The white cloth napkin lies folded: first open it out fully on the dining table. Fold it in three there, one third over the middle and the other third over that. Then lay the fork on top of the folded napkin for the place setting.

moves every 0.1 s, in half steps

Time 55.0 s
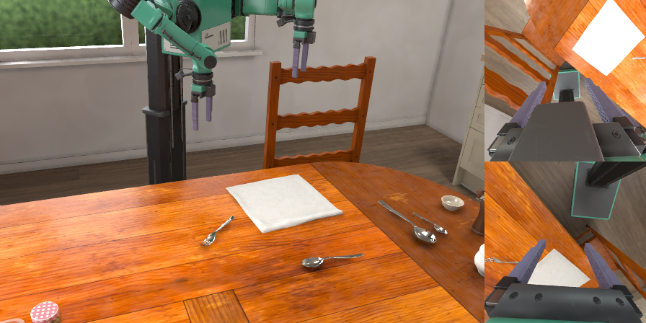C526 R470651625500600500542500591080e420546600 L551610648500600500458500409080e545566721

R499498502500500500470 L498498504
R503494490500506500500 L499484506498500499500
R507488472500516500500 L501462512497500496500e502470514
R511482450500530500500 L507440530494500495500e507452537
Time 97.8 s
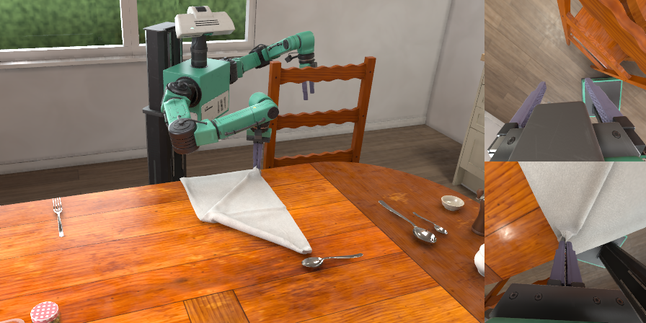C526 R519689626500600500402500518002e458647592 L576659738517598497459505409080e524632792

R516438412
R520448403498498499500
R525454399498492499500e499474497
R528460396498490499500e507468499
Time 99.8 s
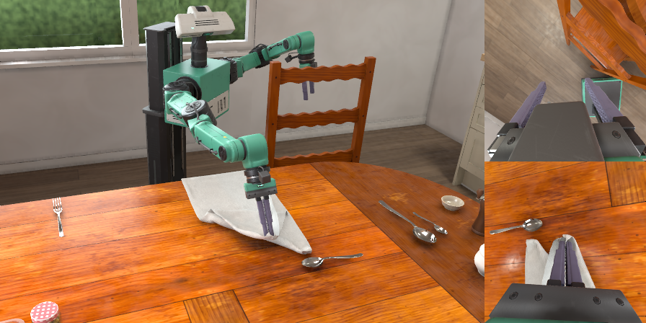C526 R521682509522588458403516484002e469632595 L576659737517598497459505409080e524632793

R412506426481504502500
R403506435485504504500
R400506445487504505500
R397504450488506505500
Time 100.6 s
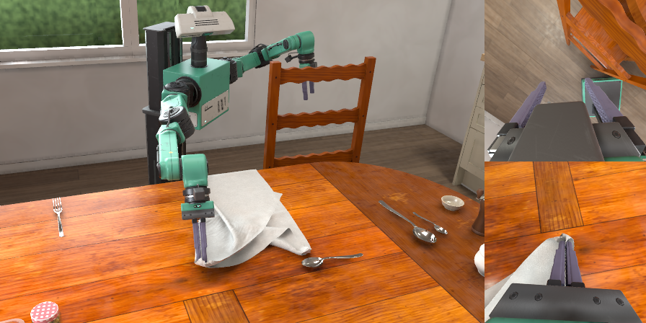C526 R478686485512579440401507490002e453636590 L576659737517598497459505409080e524632793

R397506461486512502500
R399508466486514502500
R405510472486514502500
R408512475484512501500
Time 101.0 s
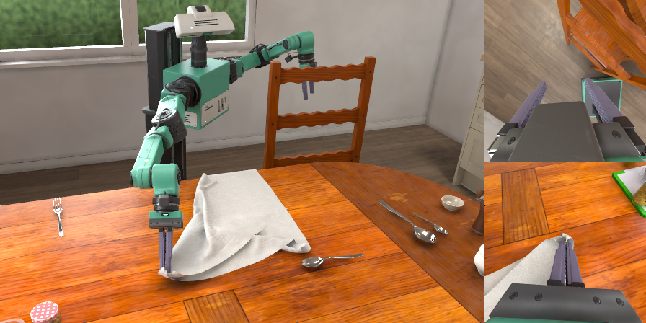C526 R456688477505573432400506499002e447638590 L576659737517598497459505409080e524632793

R415514479483510503500
R422516482483510503500
R434520486485508504500
R445522489485506504500
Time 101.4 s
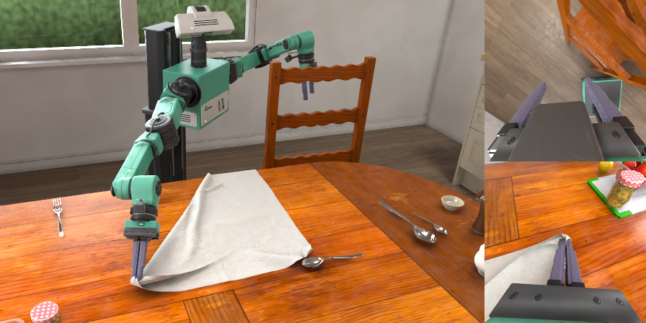C526 R440693473499564424400504505002e442644590 L576659737517598497459505409080e524632792

R457520492487506505500
R464516496489504504500
R479508498
Le502500501
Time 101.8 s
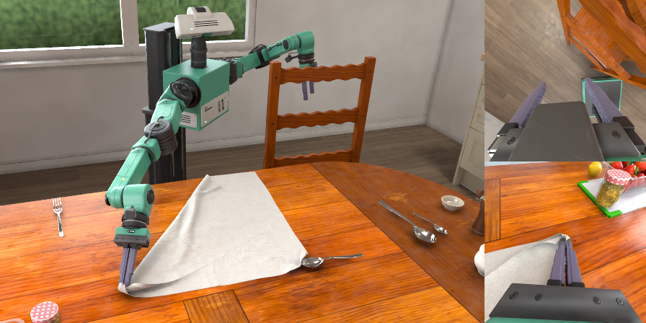C526 R434696472496560420400502507002e440648591 L576659737517598497459505409080e525633792

hold
hold
hold
hold
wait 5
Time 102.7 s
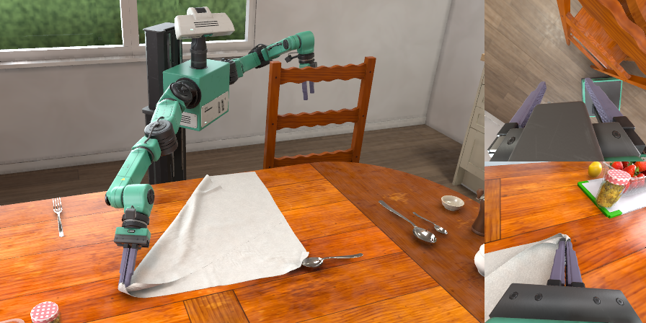C526 R434696472496560420400502507002e440648591 L576659737517598497459505409080e524632792

R501498503498500499524e474502503
Re474502503
hold
hold
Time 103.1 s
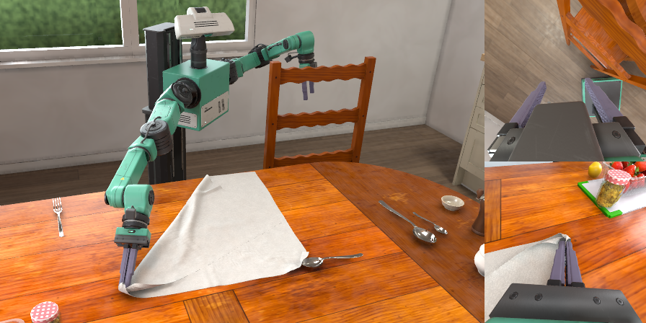C526 R434696472496559419400503507002e437648591 L576659737517598497459505409080e524632792

hold
hold
hold
hold
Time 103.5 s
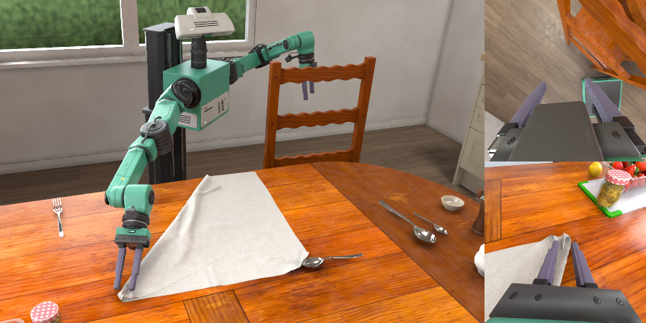C526 R434696472496559419400503507026e437648591 L576659737517598497459505409080e524632792

R498494499496500500500
R495490491488500501500e514510498
R493476488488500501500e512504499
R495452491493500501500
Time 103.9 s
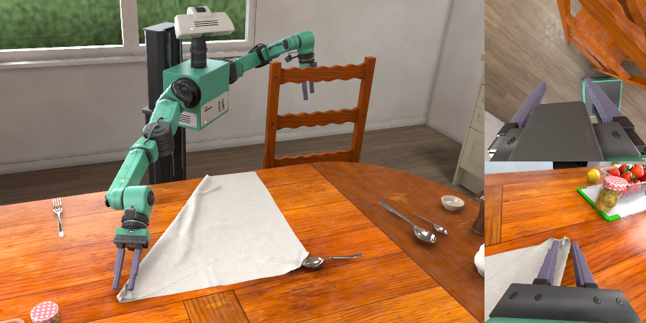C526 R434694470496555416400503507026e438649591 L576659737517598497459505409080e524632792

R505438504503500499500
R519434520512500497500
R539446539527498495500
R561464557542496491500
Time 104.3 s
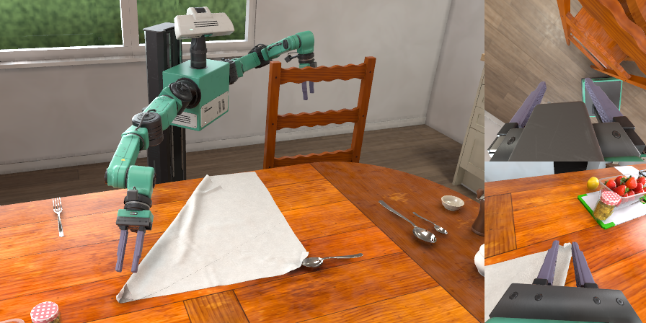C526 R438682474497562422400504507026e430641592 L576659737517598497459505409080e524632792

R573476565546496491500
R575486565546496493500
R570490565543498494500
R580492577540498495500
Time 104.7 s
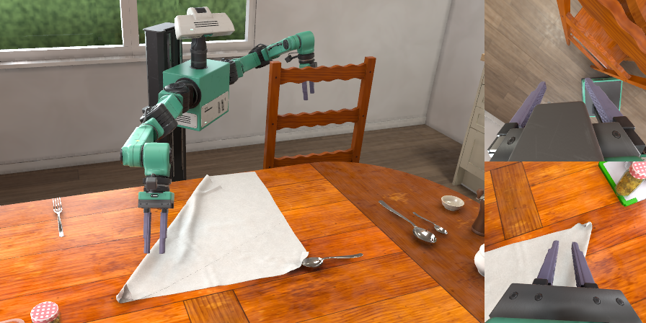C526 R453678486502584446400507507026e441633590 L576659737517598497459505409080e524632792

R587494587538498496500
R586500593534498499500
R582504596533500501500
R579508598531500500500
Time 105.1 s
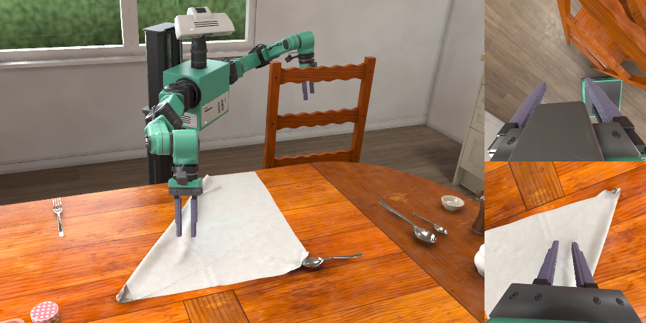C526 R471678505503595469401506509026e444634590 L576659737517598497459505409080e524632792

R581508599530500499500
R578508600526500502500
R577510598526500502500
R577512593524500501500
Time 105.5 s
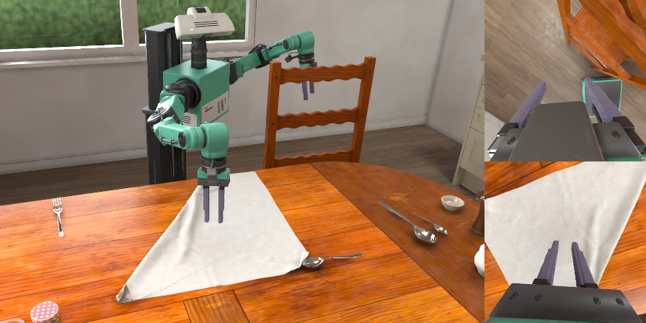C526 R487680525502599487401503511026e445637590 L576659737517598497459505409080e524632792

R580512592520502501500
R580514588515502501500
R582516582513500500500
R585520572509498500500
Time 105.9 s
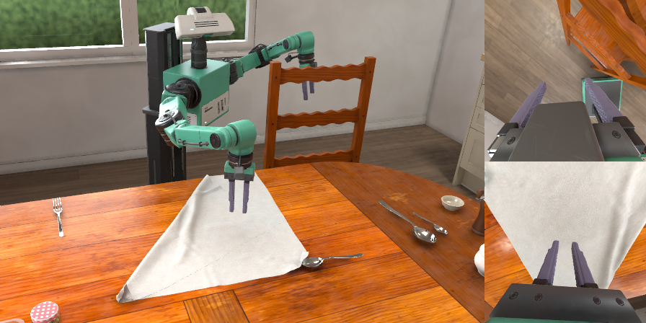C526 R505682543500600497401500512026e451639590 L576659737517598497459505409080e524632792

R584524561
R578526545503500499500
R570528530
R557526521
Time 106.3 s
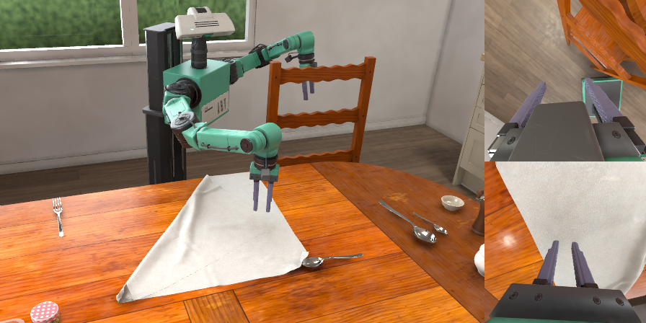C526 R522688553500600500401500512026e463641593 L576659738517598497459505409080e524632792

R544522515
R522512509
hold
hold
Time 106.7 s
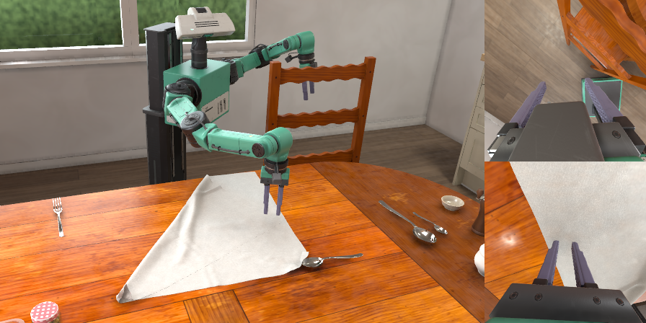C526 R528692555500600500401500512026e468642595 L576659738517598497459505409080e524632793

hold
hold
hold
R492512498500492500512
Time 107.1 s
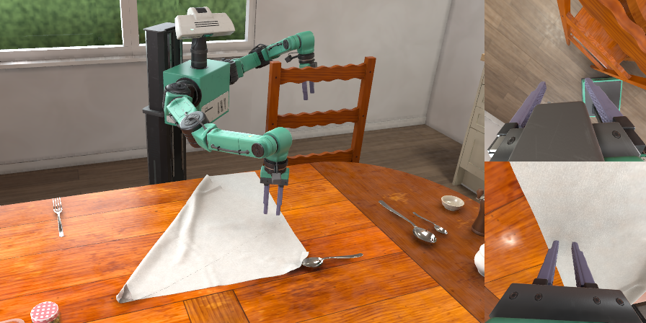C526 R528692554500600500401500511026e468642595 L576659738517598497459505409080e524632793

R486524497500486500500
R487528498500490500500
R494524499
R497516501
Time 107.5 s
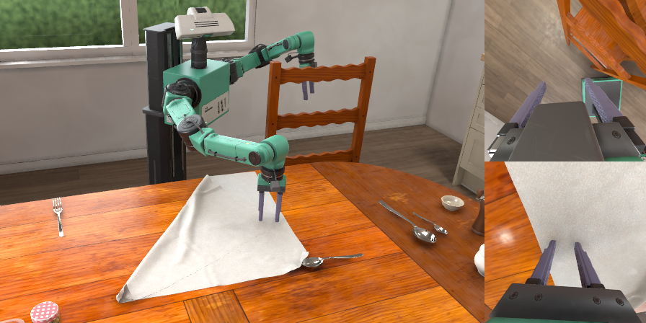C526 R526698554500600500400500505038e466644594 L576659737517598497459505409080e524632792

hold
hold
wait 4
R499500502
R499502502
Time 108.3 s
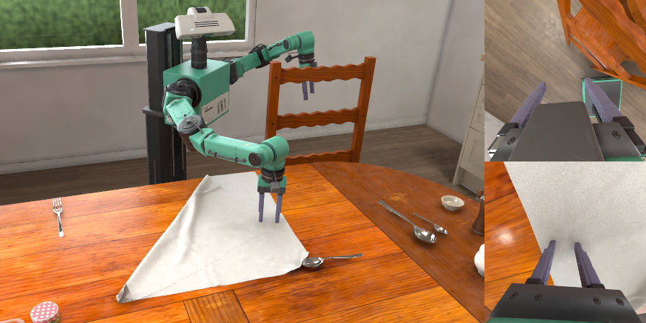C526 R526698554500600500400500505038e466645594 L576659738517598497459505409080e524632792

hold
R497500501
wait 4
R496500503
hold
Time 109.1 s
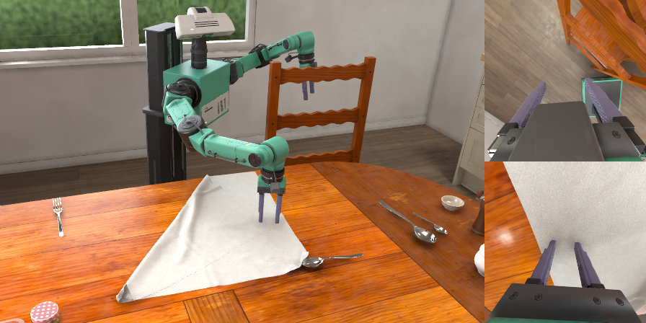C526 R526699554500600500400500505038e466645594 L576659738517598497459505409080e524632792

hold
R497500501
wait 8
R497502501
hold
hold
hold
hold
R497502501500500500490
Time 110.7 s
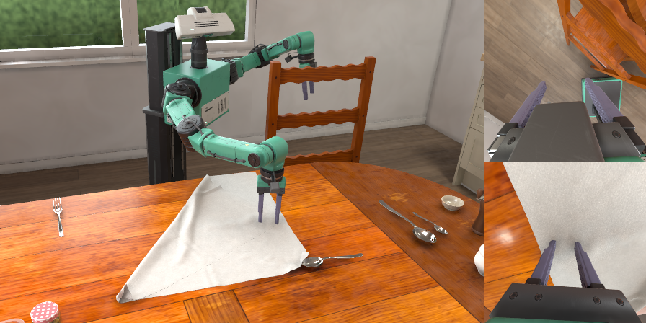C526 R526699554500600500400500505038e465645594 L576659738517598497459505409080e524632792

R497502501500500500490
R497502501500500500490
R498502499500500500490
R498502499500500500490
R499502502500500500490
hold
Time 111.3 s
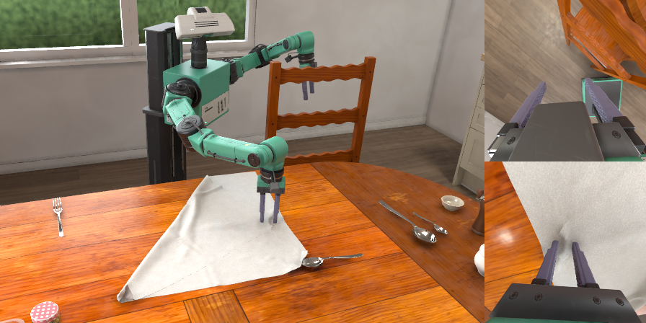C526 R526699554500600500400500505028e465645594 L576659738517598497459505409080e524632792

hold
R498502499500500500491
R498502499500500500491
R497502501500500500495
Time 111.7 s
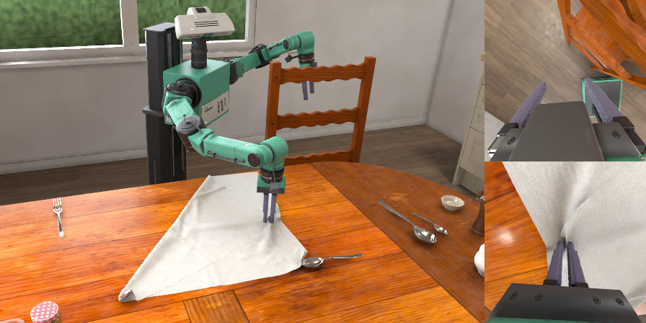C526 R526699554500600500400500505008e465645594 L576659738517598497459505409080e524632792

hold
hold
hold
hold
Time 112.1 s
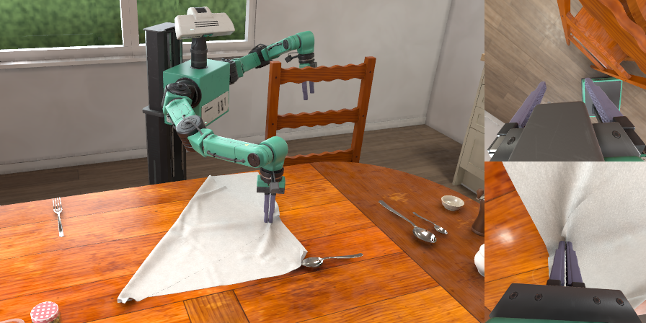C526 R526699554500600500400500505002e465645594 L576659738517598497459505409080e524632792

hold
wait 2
R490480502
R482458505
R477450507
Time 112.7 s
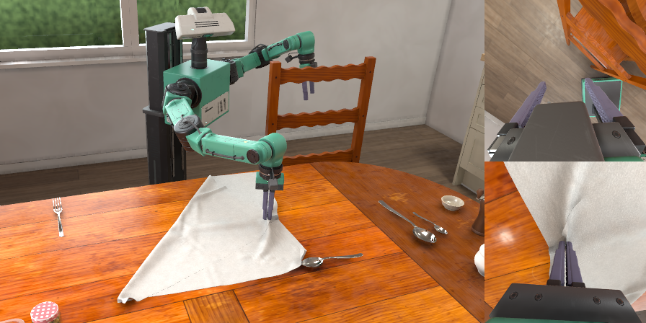C526 R524695554500600499400500505002e463644593 L576659737517598497459505409080e524632792

R479454507
R488472505
hold
hold
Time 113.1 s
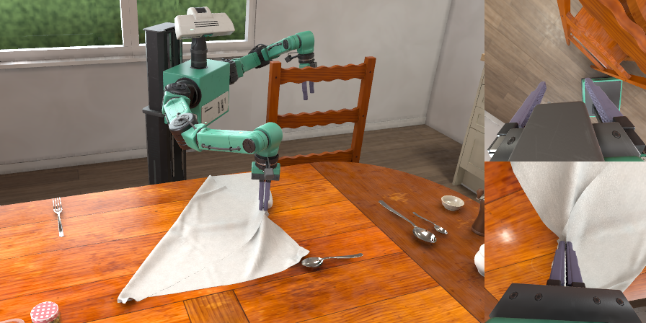C526 R521689555500600500400500505002e460642592 L576659738517598497459505409080e524632792

hold
hold
hold
hold
R516516499
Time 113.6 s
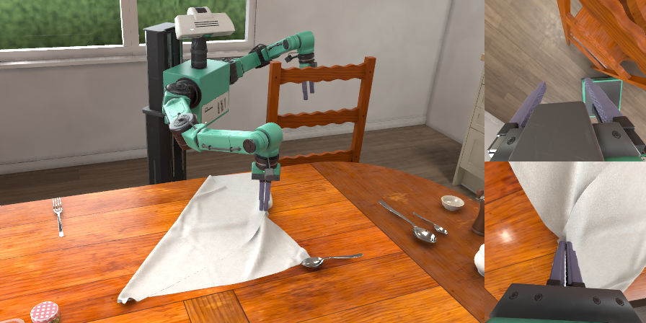C526 R522689555500600500400500505002e460642592 L576659738517598497459505409080e524632792

R530536497
R526546497
R512544497
R503528499
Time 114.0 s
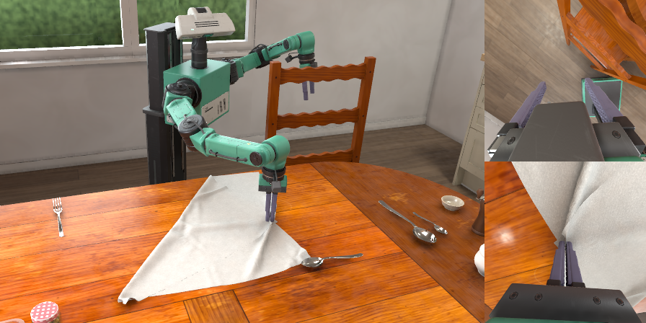C526 R527698554500600500400500505002e466644594 L576659737517598497459505409080e524632792

R497508501
hold
hold
R500500500500500500500
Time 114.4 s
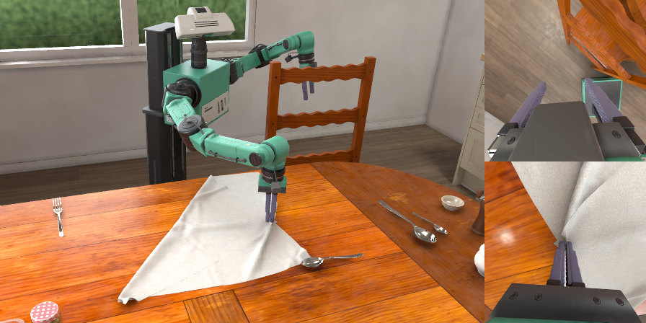C526 R527698554501600500400501505002e466645594 L576659738517598497459505409080e524632792

hold
hold
R497500501
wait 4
R499498502500500500540
hold
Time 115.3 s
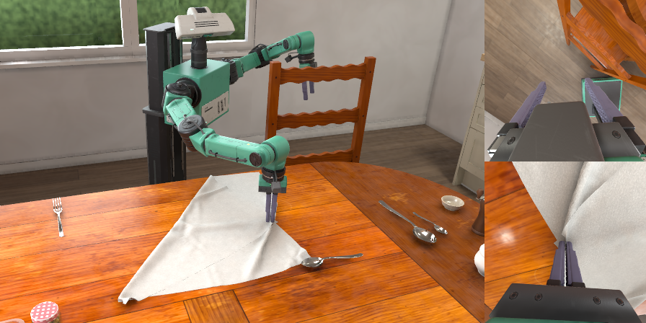C526 R527698554501600499400501505002e466645594 L576659738517598497459505409080e524632792

hold
hold
R497498501
hold
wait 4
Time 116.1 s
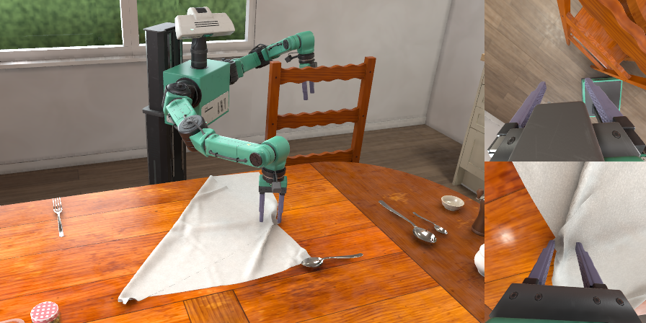C526 R527698554501600499400501505042e466645594 L576659738517598497459505409080e524632792

R497480501500496500500
R497464501500492500500
R499470502500478500500
R503488504499464497500
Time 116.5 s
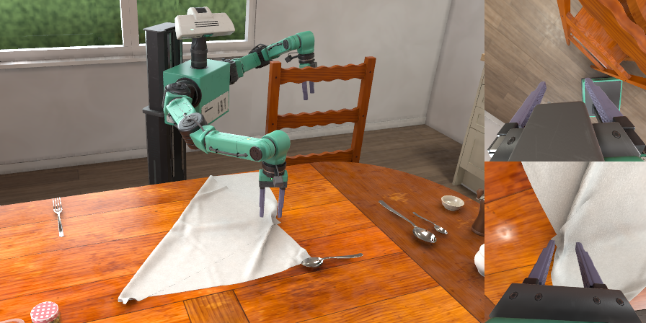C526 R527694554501600500400501497042e467643594 L576659738517598497459505409080e524632792

R506496501500460496500
R506496501500460496500
R506496501499460497500
R506498501497460496500
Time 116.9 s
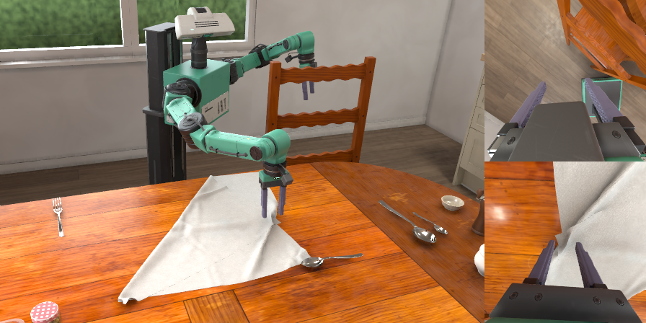C526 R529693554503600500406503467042e467642594 L576659737517598497459505409080e524632792

R505498503497462496500
R504498502497462496500
R504498500497462496500
R506498501497464496500
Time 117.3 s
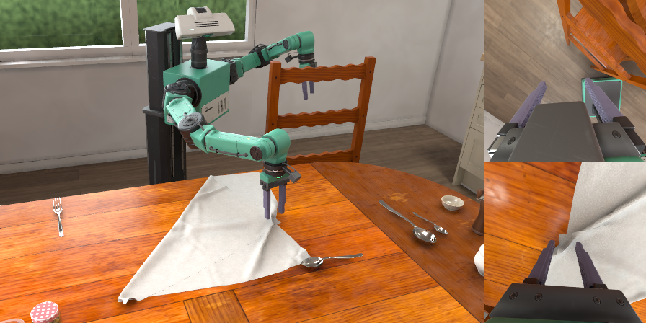C526 R530693554506600499420504441042e467643594 L576659738517598497459505409080e524632792

R505498503497464496500
R505498503497464496500
R504498500497464496500
R506498501497464496500
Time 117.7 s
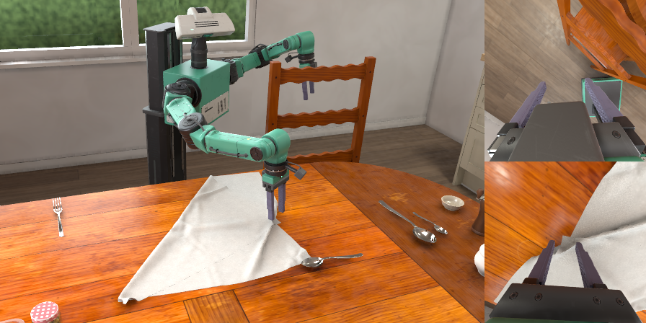C526 R532693554508600499439505421042e467643594 L576659738517598497459505409080e524632792

R505498503497464496500
R505498503497464496500
R504498502495464497500
R504498502495464497500
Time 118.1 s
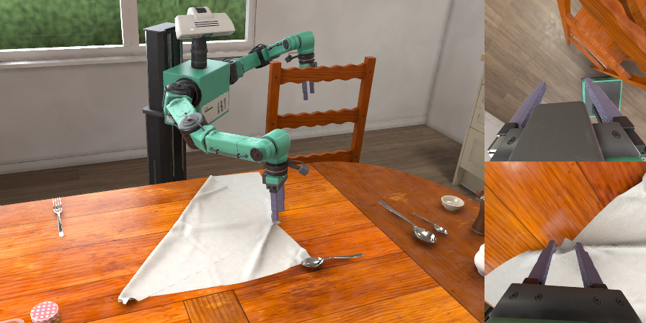C526 R533693554511599499463503407042e467643594 L576659737517598497459505409080e524632792

R504498500495464497500
R506498501495464496500
R505498503497468496500
R504498502496474498500
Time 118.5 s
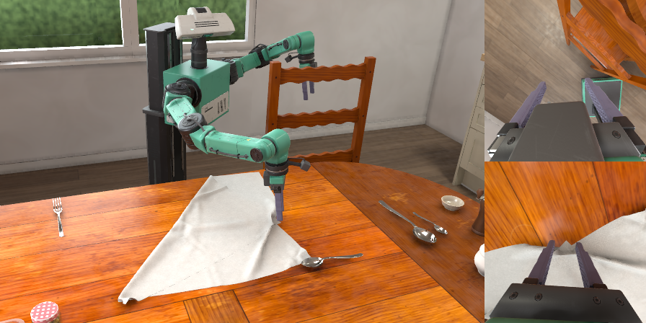C526 R535693554513599499489501401042e467643594 L576659738517598497459505409080e524632792

R502498501498486499500
hold
hold
R498498504498500499500
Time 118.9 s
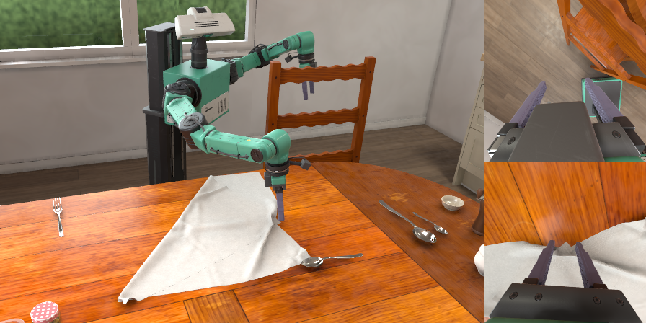C526 R535693554514599499495500400042e467643594 L576659738517598497459505409080e524632792

hold
R495506502500500500464
R491520500
R491528500
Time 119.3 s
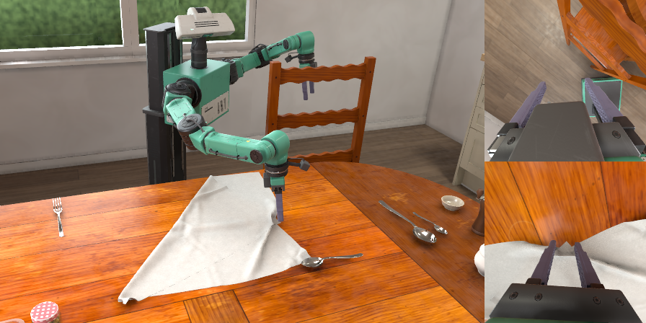C526 R534695555514599499495500400021e466644594 L576659738517598497459505409080e524632792

R493526501
R495516502
R497506501
R499502502500500500497
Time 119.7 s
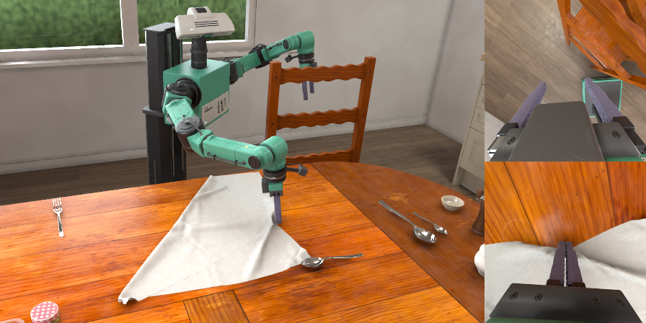C526 R534699554514599499495499400003e465646594 L576659738517598497459505409080e524632792

hold
R497504501500500500506
hold
hold
